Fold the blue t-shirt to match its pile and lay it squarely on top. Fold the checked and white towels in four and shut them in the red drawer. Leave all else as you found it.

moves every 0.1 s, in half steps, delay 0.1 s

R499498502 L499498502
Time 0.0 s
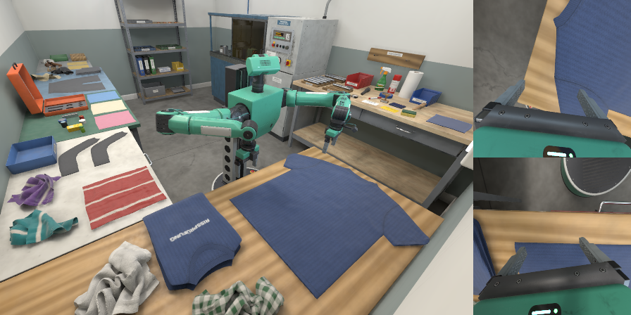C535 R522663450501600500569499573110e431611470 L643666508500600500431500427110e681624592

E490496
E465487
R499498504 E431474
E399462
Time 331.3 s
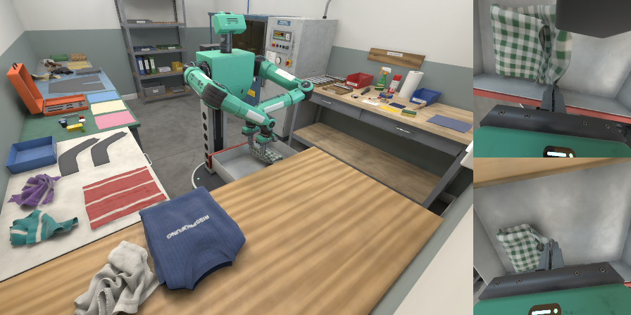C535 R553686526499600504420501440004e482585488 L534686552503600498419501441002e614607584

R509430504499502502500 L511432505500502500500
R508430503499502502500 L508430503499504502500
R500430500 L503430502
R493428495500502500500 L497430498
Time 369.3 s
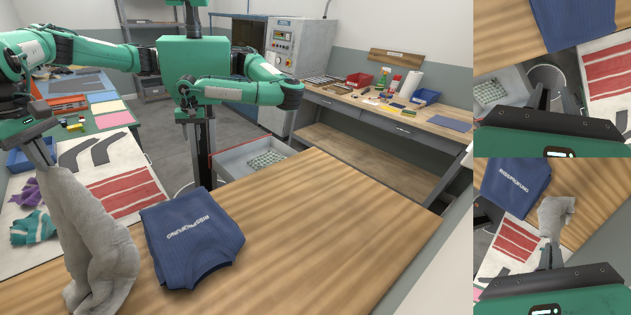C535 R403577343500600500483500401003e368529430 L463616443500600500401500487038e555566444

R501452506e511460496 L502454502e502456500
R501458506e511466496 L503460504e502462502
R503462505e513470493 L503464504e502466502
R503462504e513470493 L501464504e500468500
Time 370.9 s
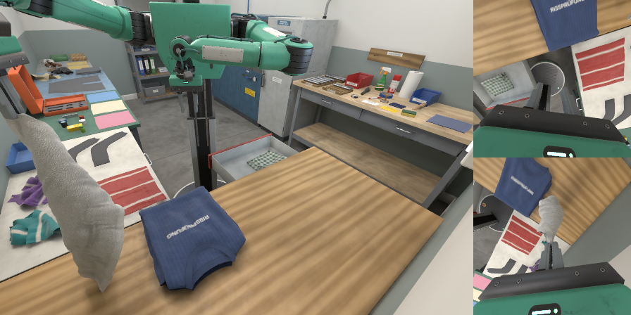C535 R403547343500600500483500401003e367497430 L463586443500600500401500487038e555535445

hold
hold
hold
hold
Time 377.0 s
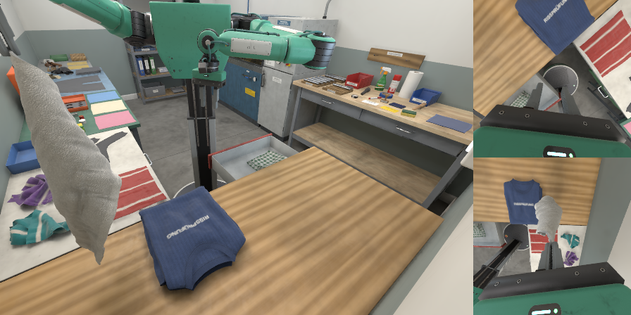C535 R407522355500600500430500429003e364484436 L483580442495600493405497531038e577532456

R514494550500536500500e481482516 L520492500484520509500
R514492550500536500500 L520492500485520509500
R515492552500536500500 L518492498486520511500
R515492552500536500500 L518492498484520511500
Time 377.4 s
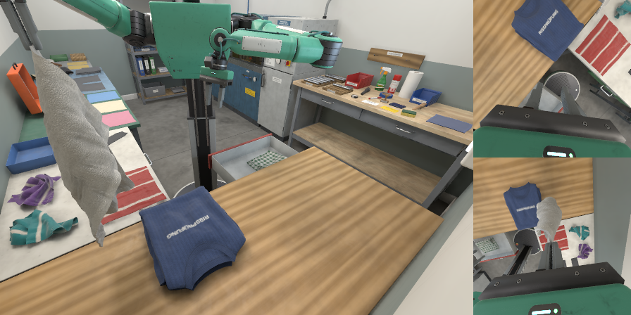C535 R410521365500600500414500449003e358480441 L487579442487598483411495545038e585533462

R515494552502536500500 L518490498484520509500
R517494552502536500500 L518490500484520509500
R514492550500536500500 L518492500486518511500
R514492550500536500500 L518492500486518511500
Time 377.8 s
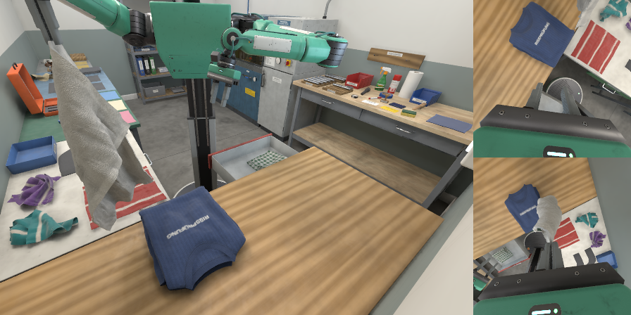C535 R413520375500600500404500473003e353477445 L491577441477594475419495558038e594534471

R515492552500536500500 L518490500484520509500
R516494550500536500500 L518490500484520509500e539498551
R518494547500536500500 L518490500484520511500
R523494542500536500500e505478513 L518490500484520511500
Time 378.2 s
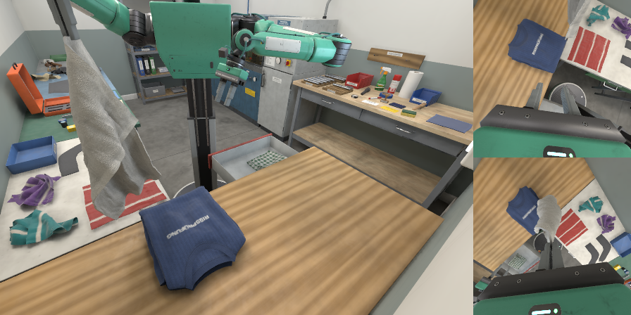C535 R417519385500600500400500498003e350474449 L495576440466589469428496569038e602535481

R524496538500536500500 L516490499484518511500
R526498538500536500500 L512488498484516513500
R526498538500536500500 L507488495485514515500
R526498538500536500500 L502486491485510517500
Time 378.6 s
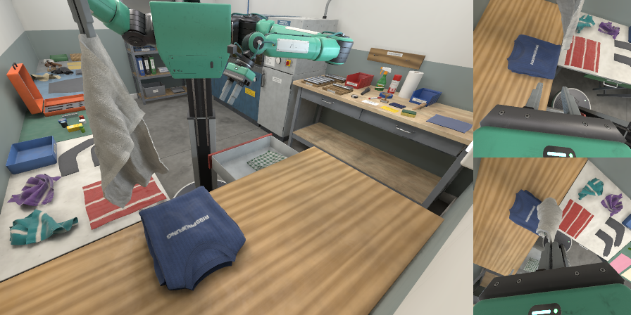C535 R422519393500600500403500524003e350469453 L498574440454582465438499578038e609535493

R526498536500536500500 L498484490486508521500
R524498536500536500500 L496482491486508523500
R524498538500536500500 L496484491486508523500
R526496538500536500500 L496482491486508521500
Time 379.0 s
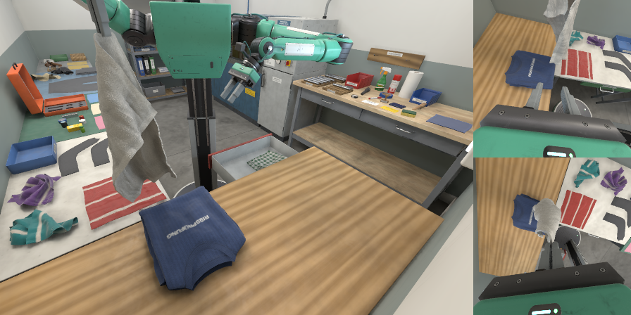C535 R427519400500600500412500548003e351466455 L498571438441570461444499583038e613537502

R526496538500536500500 L496482491486508521500
R526498538500536500500e521474512 L496482491486508523500
R524498536500536500500 L496484491486506523500
R524498538500536500500 L496482491486506523500
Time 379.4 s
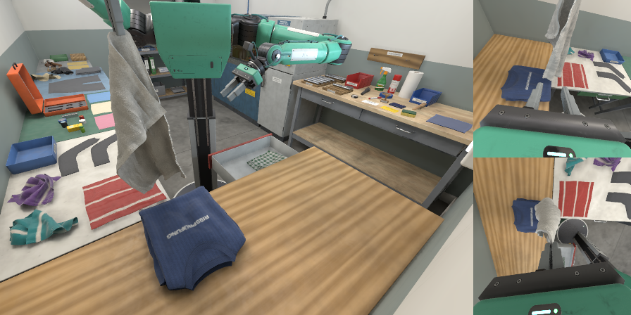C535 R433519407500600500428500569003e354461457 L498568435428556458449499586038e615538508

R524498536500534500500 L496482493486508521500
R518498531500528500500 L496486493489506518500
R513498522500522500500 L497490495493504514500
R505498513500512500500 L498494498495502507500
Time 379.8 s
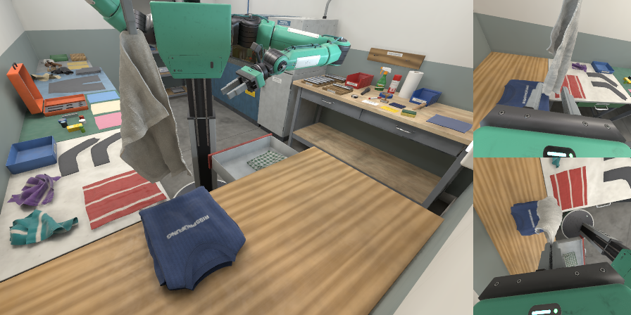C535 R438519414500600500446500584003e357457460 L497564433419541458453500588038e615540512

hold
hold
hold
hold
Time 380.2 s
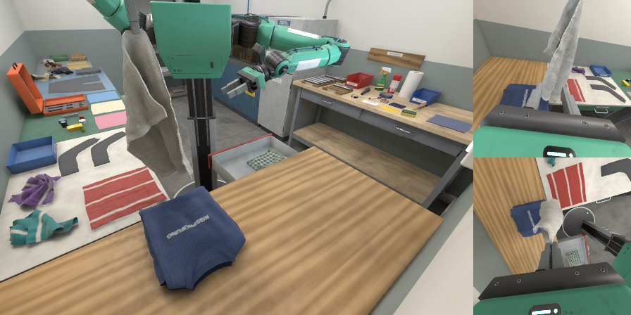C535 R439519415500600500450500587003e358456461 L498564432417537458454500589038e616541513

hold
R496498501 L495498505
hold
L495498503
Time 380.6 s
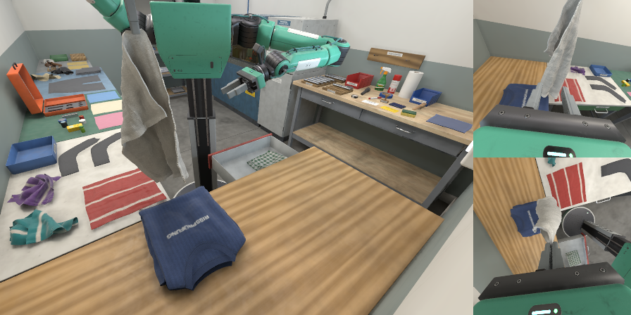C535 R439519415500600500450500587003e358456461 L497564432418537457454500589038e616541513

hold
R496498503
hold
hold
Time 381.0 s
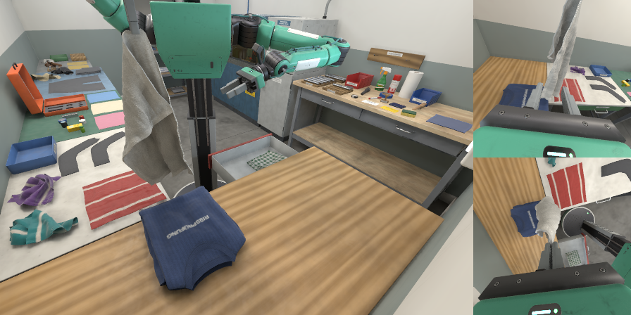C535 R438519415500600500450500587003e358456461 L497564433418537458454500589038e616541512

hold
B499501502
B496508510
R499498504 B491519523
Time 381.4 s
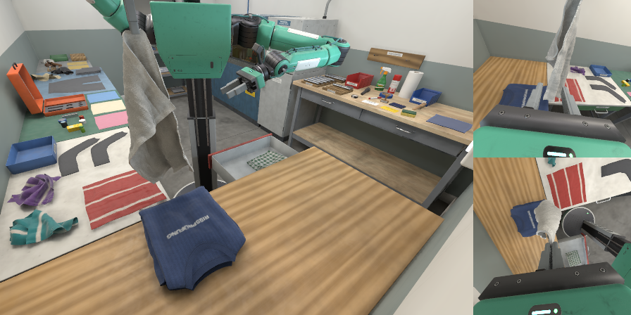C535 R439519415500600500450500587003e358456461 L497564433418537457454500589038e616541513

B485531538
B479541551
B474549562
B470555569
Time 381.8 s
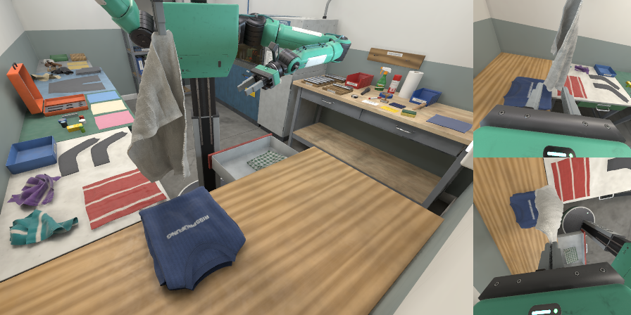C535 R461519420500600501442500581003e377456459 L517564444422538450446500584038e629541537

B468558573
B468557574
B470554571
B473549564
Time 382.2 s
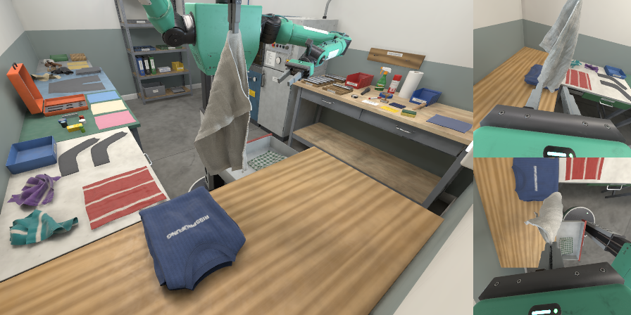C535 R510519442499600500427499568003e417456461 L560564477434537435430500571038e648541588

B478543554
B483533543
B489522529
B495510513
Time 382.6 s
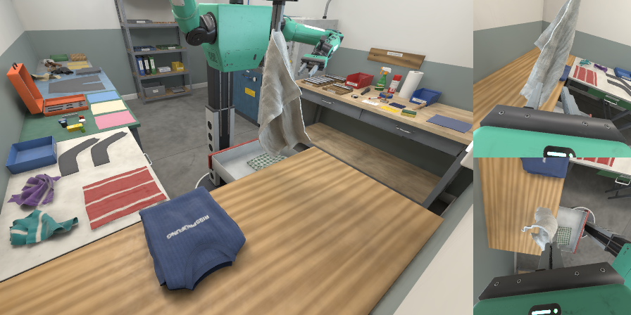C535 R542518465499600500417500555003e448456468 L587564507445537425419500559038e656541630

hold
hold
hold
hold
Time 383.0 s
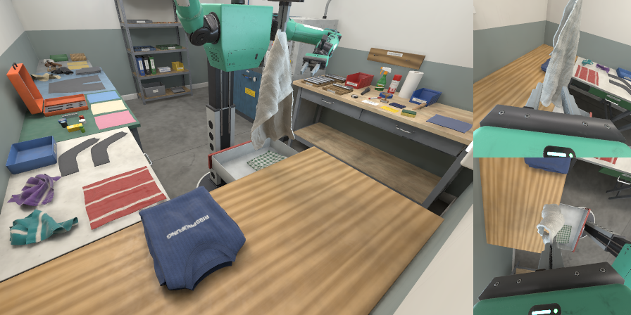C535 R545519466500600500415500553003e452456469 L589564510447537424418500557038e656541636

hold
hold
hold
hold
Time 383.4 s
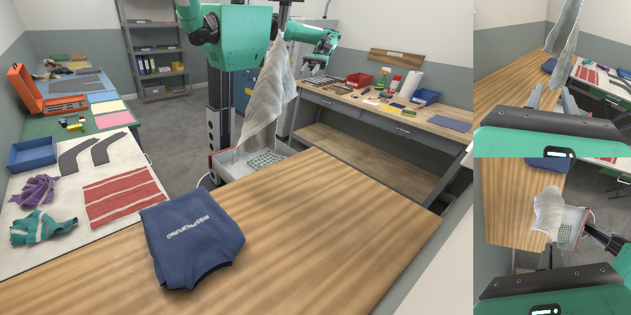C535 R546518468500600500415500553003e453456469 L589564511447537424418500557038e656541637

hold
hold
hold
hold
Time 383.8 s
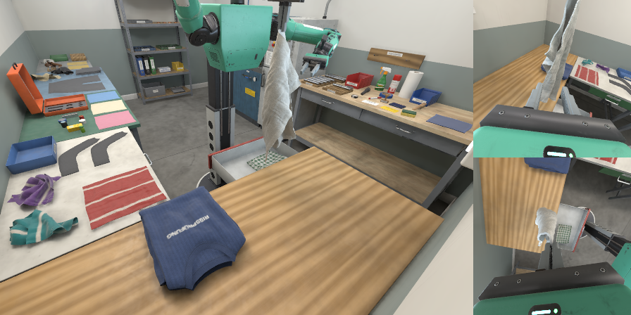C535 R546519467500600500415500553003e453456469 L589564510447537424418500557038e656541637

hold
E512507
E533520
E551532
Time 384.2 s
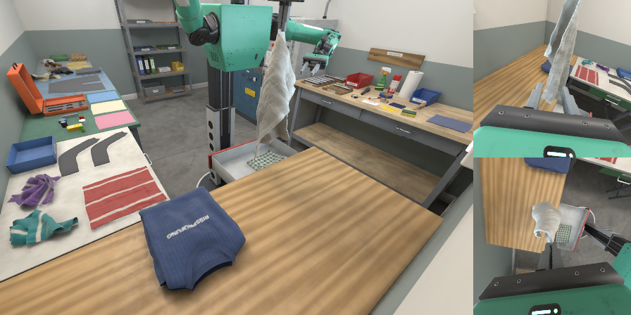C535 R546519468500600500415500553003e453456469 L589564511447537424418500557038e656541637

E552532
hold
hold
hold
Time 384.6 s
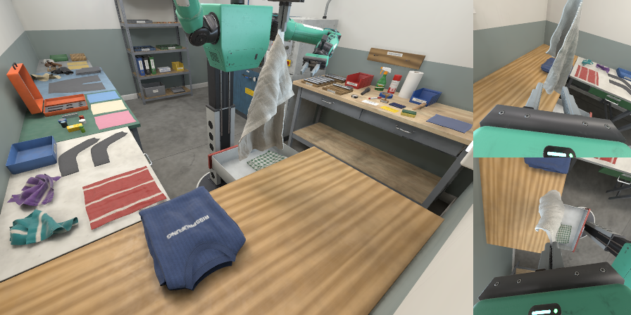C535 R546519467500600500415500553003e453456469 L589564510447537424418500557038e656541637

hold
hold
hold
hold
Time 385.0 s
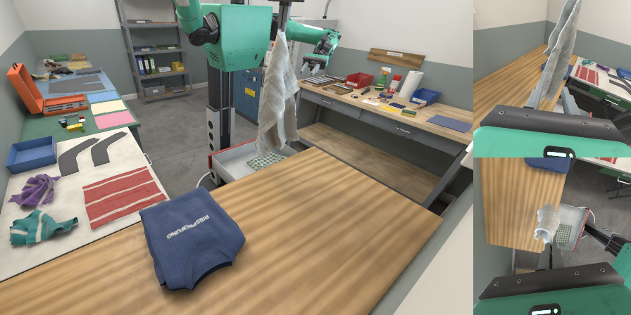C535 R546519467500600500415500553003e453456469 L589564511447537424418500557038e656541637

hold
hold
hold
hold
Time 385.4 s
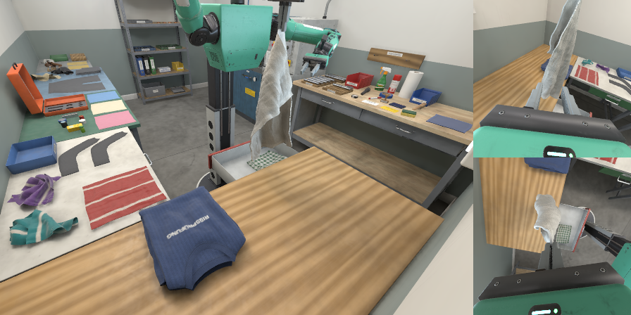C535 R546519467500600500415500553003e453456469 L589564510447537424418500557038e656541637

hold
hold
hold
hold
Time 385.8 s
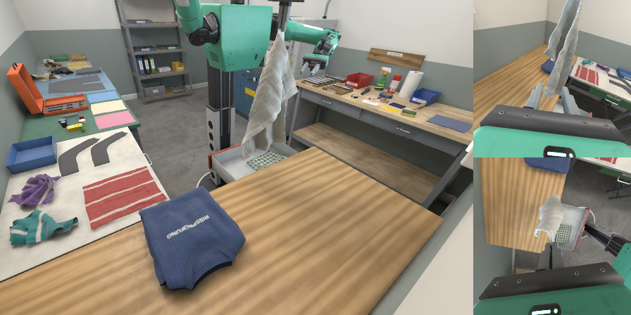C535 R546519467500600500415500553003e453456469 L589564510447537424418500557038e656541637

hold
hold
hold
hold
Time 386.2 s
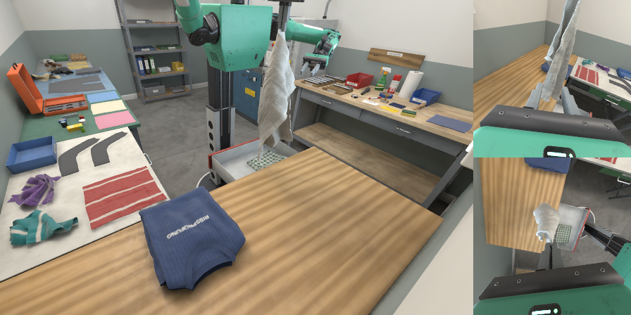C535 R546519467500600500415500553003e453456469 L589564510447537424418500557038e656541637

hold
hold
hold
hold
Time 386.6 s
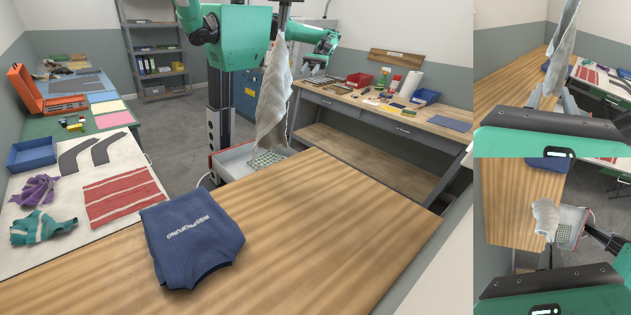C535 R546519467500600500415500553003e453456469 L589564510447537424418500557038e656541637

hold
hold
hold
hold
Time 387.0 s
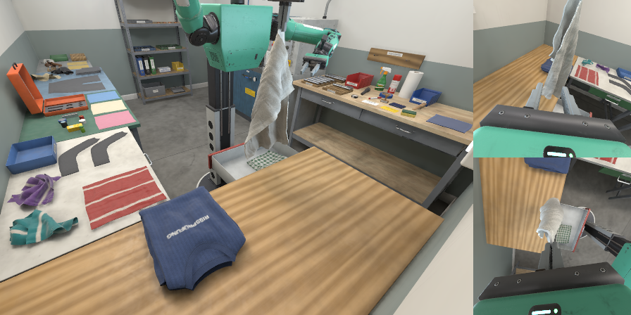C535 R546519467500600500415500553003e453456469 L589564510447537424418500557038e656541637

hold
hold
hold
hold
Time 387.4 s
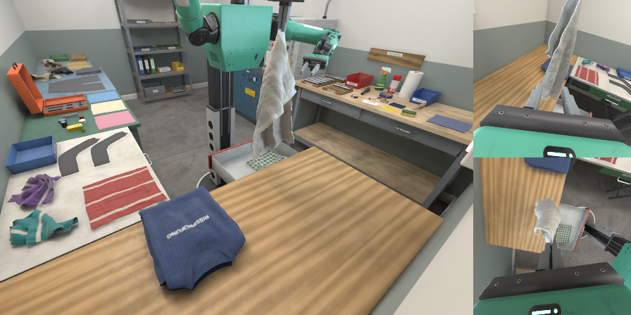C535 R546519467500600500415500553003e453456469 L589564510447537424418500557038e656541637

hold
hold
hold
hold
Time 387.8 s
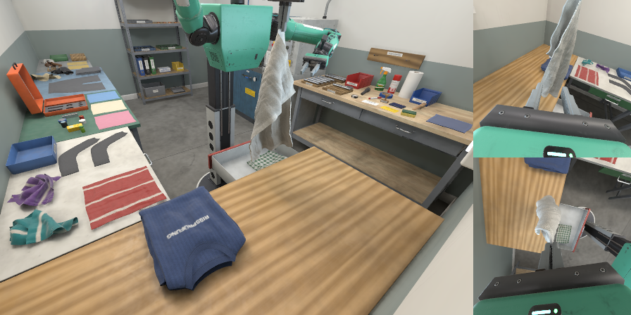C535 R546519467500600500415500553003e453456469 L589564510447537424418500557038e656541637

hold
hold
hold
hold
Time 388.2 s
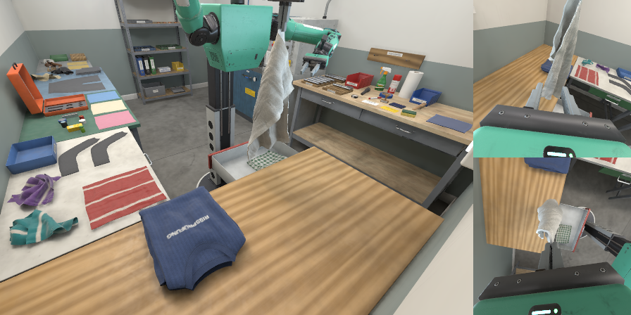C535 R546519467500600500415500553003e453456469 L589564510447537424418500557038e656541637

hold
hold
hold
hold
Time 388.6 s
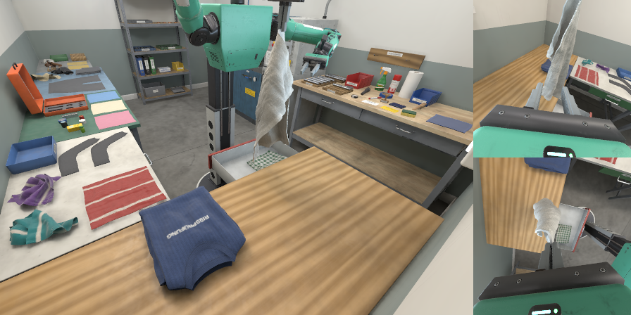C535 R546519467500600500415500553003e453456469 L589564510447537424418500557038e656541637

hold
hold
hold
hold
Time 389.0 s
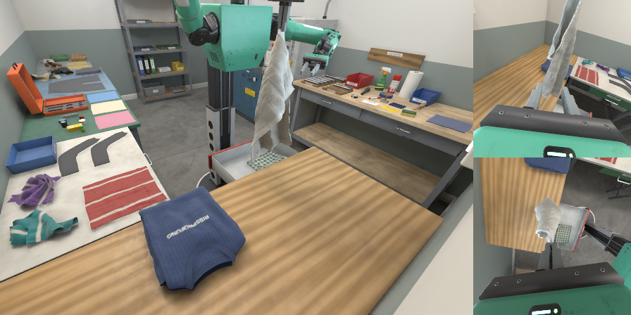C535 R546519467500600500415500553003e453456469 L589564510447537424418500557038e656541637

hold
hold
hold
hold
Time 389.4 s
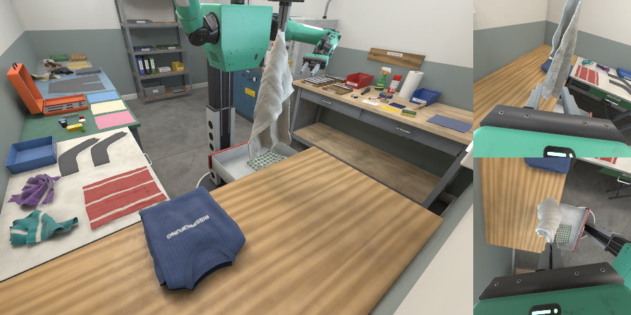C535 R546519467500600500415500553003e453456469 L589564510447537424418500557038e656541637

hold
hold
hold
hold
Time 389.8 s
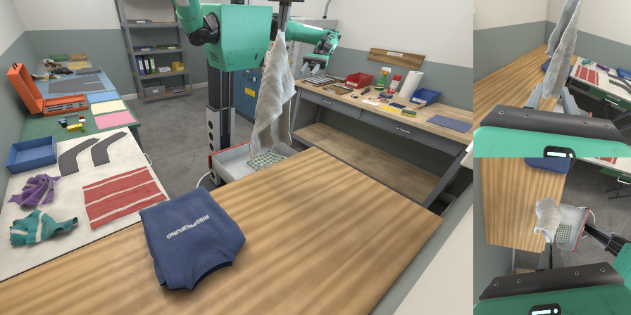C535 R546519467500600500415500553003e453456469 L589564510447537424418500557038e656541637

hold
hold
hold
hold
